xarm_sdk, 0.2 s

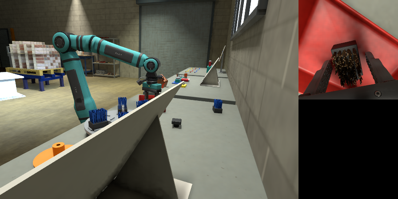R 435 -2 26, 0 0 -100, -87 50 0, 64. Camera 642 -1020 331, -20 94 -26, 98 22 2
arm.set_servo_cartesian([435.1, -1.5, 26.1, 179.9, -0.1, -120.0])
arm.set_gripper_position(494)

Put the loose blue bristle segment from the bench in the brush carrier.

arm.set_servo_cartesian([435.7, -1.1, 47.6, 180.0, 0.0, -120.0])
